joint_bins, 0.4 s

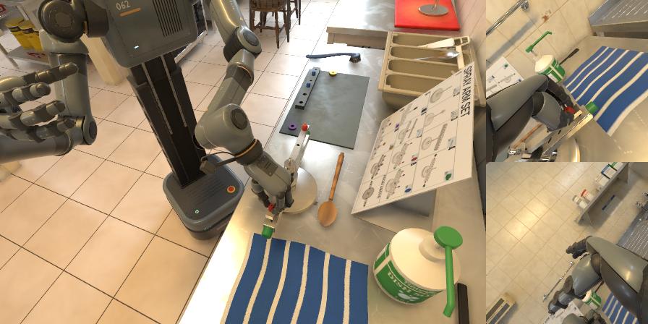R joints 15 23 32 107 -88 58 -143, 545 -280 1350, 30 95 12, 93 -32 18, 96, tips 17 -13 122, 29 106 123, 6 107 125, -18 107 121. L joints 61 3 -52 54 12 -78 79, 713 -45 989, 6 -3 -100, -93 -37 -5, 7, tips 15 -34 123, 25 -58 125, 6 -56 124, -14 -43 56. Torso joints 747. Base. Camera 955 -247 1529, -56 33 -76, 59 80 -9

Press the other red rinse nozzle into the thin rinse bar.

127 128 129 129 128 128 128 255 128 128 128 128 128 128 128 128 128 128 128 128 122 134 133 145 125 125 130 0 126 138 134 128 121 131 128 123 131 128 128 128 128 128 128 128
